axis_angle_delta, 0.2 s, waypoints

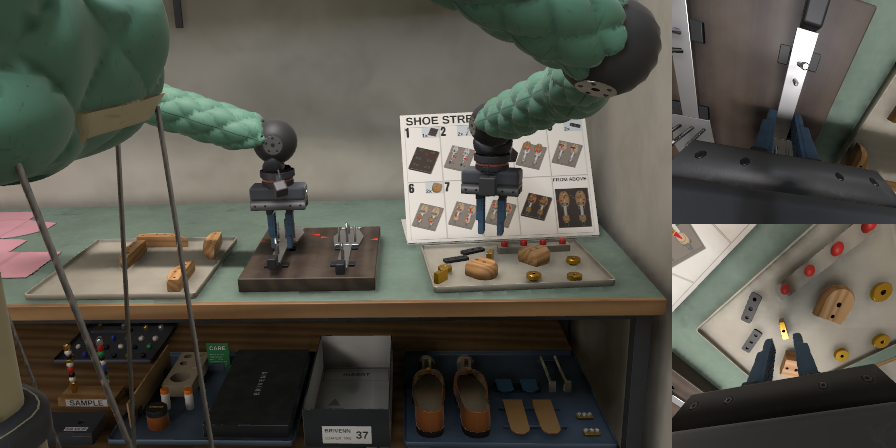R 850 -370 75, 0 0 -100, -1 -100 0, 26. L 720 32 56, 0 0 -100, -30 95 0, 21. Base. Camera -509 -623 507, 88 38 -29, 38 -92 -5

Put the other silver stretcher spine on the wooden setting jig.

right position: 0.0 0.0 0.0; rotation: -0.99 0.14 0.02 0.1
left position: 0.0 0.0 -0.5; rotation: 0.19 -0.81 -0.55 0.6; gripper: 0.0
base: 0.0 0.0 0.0
